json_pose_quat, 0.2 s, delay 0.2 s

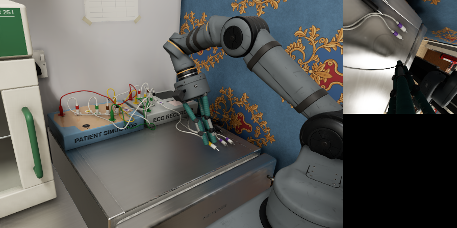R 428 -144 52, -51 -9 -86, -34 -89 30, 13. Camera -55 392 451, 72 -56 -41, -60 -80 5
{"arm": {"position": [0.428, -0.144, 0.052], "rotation": [0.102, 0.941, -0.209, -0.247], "gripper": 0.013}}

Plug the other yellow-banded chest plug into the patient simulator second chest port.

{"arm": {"position": [0.472, -0.116, 0.092], "rotation": [0.072, 0.958, -0.255, -0.111], "gripper": 0.000}}
